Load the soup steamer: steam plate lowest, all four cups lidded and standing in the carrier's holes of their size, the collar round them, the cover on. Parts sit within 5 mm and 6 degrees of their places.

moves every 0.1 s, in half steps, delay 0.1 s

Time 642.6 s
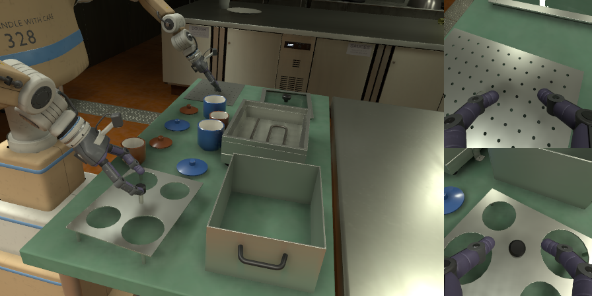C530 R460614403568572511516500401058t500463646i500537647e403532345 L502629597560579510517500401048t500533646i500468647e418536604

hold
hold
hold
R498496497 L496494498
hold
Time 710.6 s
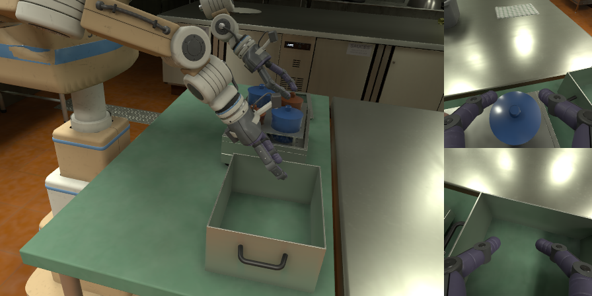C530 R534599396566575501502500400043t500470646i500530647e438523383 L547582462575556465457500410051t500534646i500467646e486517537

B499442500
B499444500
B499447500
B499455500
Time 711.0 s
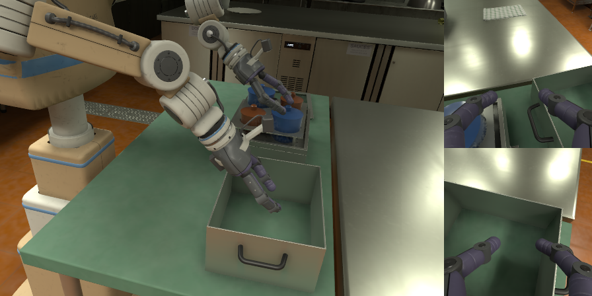C530 R526600369566575501502500400043t500470646i500530647e431523355 L540582435575556465458501409051t500534646i500467646e478516509

B500465500
B500479500
hold
hold
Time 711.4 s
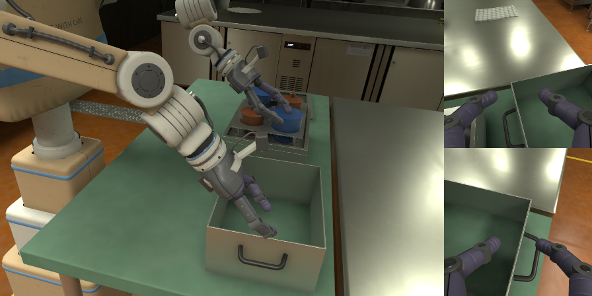C530 R523600359566575501502500400043t500470646i500530647e428523345 L537582425575556465458501409051t500534646i500467646e476516500

hold
hold
hold
hold
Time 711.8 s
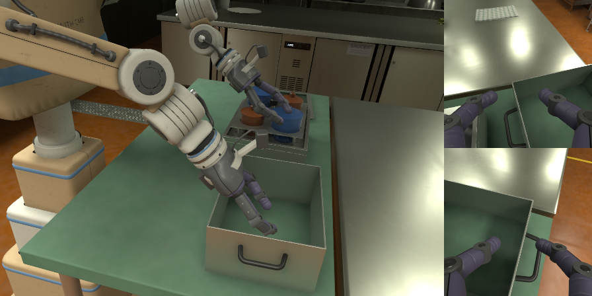C530 R524599360566575501502500400043t500470646i500530647e428523345 L537582426575556465457500409051t500534646i500467646e475516499

hold
hold
hold
hold
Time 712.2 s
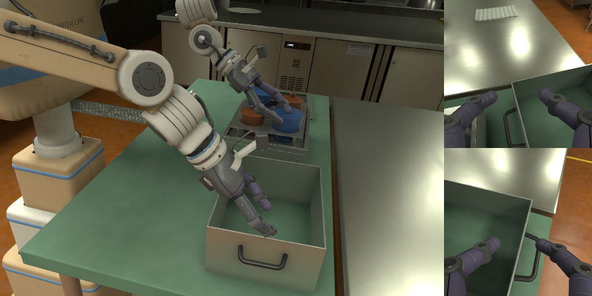C530 R524599360566575501502500400043t500470646i500530647e428523345 L537582426575556465458500409051t500534646i500467646e475516499

R496514501t500505500i500495500 L497522502t500495500i500504500
R494534499 L497550502
R494548499t500505500i500495500 L498576501t500495500i500504500
R496550501t500505500i500495500 L497592500t500495500i500504500e506580491
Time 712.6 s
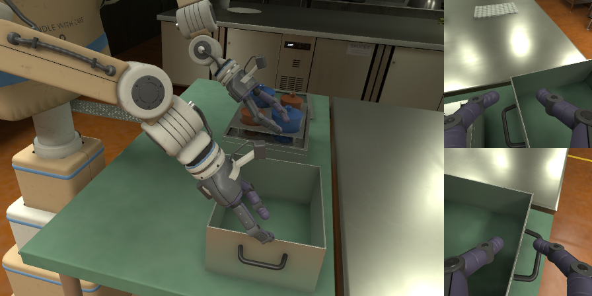C530 R523605360566576501502500400035t500474646i500526646e428526345 L537590425575556465458500409044t500530646i500470646e476520498

R497540502t500505500i500495500 L496594501t500495500i500504500e504590499
R497528502t500505500i500495500 L495586504t500495500i500504500e498582501
R495512504t500505500i500495500 L495564504t500495500i500504500
Rt500505500i500495500 L495540504t500495500i500504500
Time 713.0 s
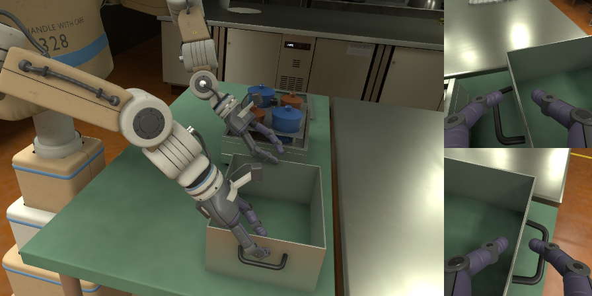C530 R523614360566576501502500400024t500480646i500520646e429531346 L537610425575556465458500409033t500524646i500474646e476537497

Rt500505500i500495500 L497518502t500495500i500504500
Rt500505500i500495500 Lt500495500i500504500
Rt500505500i500495500 L498498504t500495500i500504500
Rt500505500i500495500 Lt500495500i500504500
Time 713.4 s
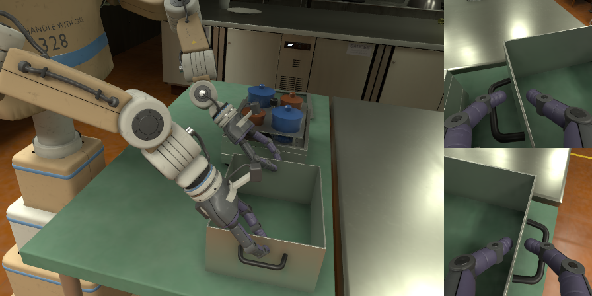C530 R523613360566575501502500400012t500487646i500515647e429532346 L537614425575556465458500409022t500517646i500478646e475542496

Rt500505500i500495500 L498496504t500495500i500504500
Rt500505500i500495500 Lt500495500i500504500
Rt500505500i500495500 Lt500495500i500504500
Rt500500499i500498500 Lt500495500i500504500
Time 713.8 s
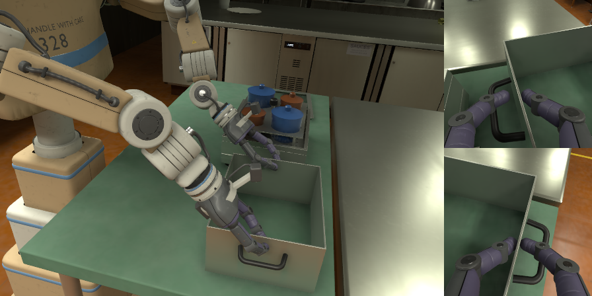C530 R523613360566575501502500400001t500492647i500510647e429532346 L537614425575556465458500409010t500510646i500484646e475542497

R498498501t500510495i500485493 Lt500495500i500504500
Rt500520489i500472483 Lt500501500i500504500
Rt500527483i500464474 Li500504500
Ri500465475 Li500504500
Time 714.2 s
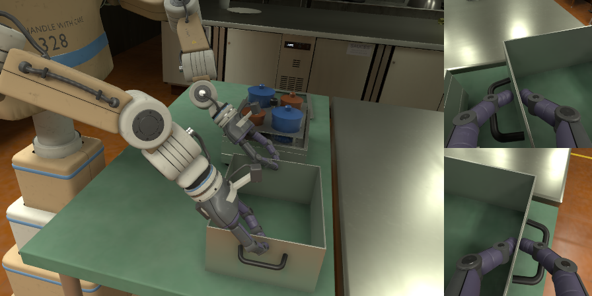C530 R523614360566575501502500400000t500493646i500507646e430532346 L537614425575556465458500409005t500510647i500487646e475542497

Li500504500
Ri500465476 Li500504500
Li500504500
Li500504500
